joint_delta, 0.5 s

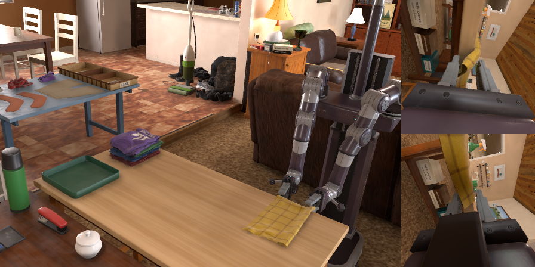R joints -14 98 39 36 5 -82 -90, 586 -80 793, 99 15 0, 0 0 100, 33. L joints -20 98 44 24 13 -77 -93, 589 46 795, 99 -14 1, -1 -1 100, 37. Torso joints 794. Base. Camera 1971 453 1711, -75 -53 -40, -60 80 5

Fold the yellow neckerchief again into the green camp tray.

R499462529528501482501493 L499452535526500493503489 B500500500
